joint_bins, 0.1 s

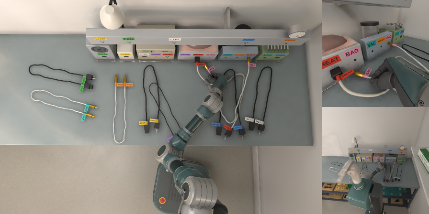R joints 21 12 114 101 -4 -51 25, 14 -704 854, 37 -50 -78, -76 -65 5, 0, tips 18 38 126, 16 55 126, 7 44 74, -10 40 65, -21 39 59. Torso joints 759. Base. Camera 224 -318 2125, 2 -13 -99, -98 -18 0

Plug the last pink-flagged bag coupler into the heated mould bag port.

136 131 130 128 114 132 135 0 128 128 128 128 128 128 128 128 128 128 128 128 128 128 128 128 128 128 128
